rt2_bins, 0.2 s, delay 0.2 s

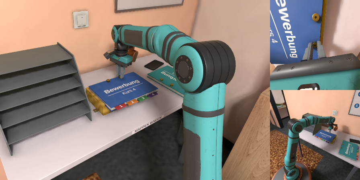R 754 -261 94, 0 0 -100, 99 14 0, 15. Base. Camera 59 382 641, 56 -62 -56, -70 -71 8

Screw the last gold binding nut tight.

0 128 128 128 128 127 43 235 128 128 128
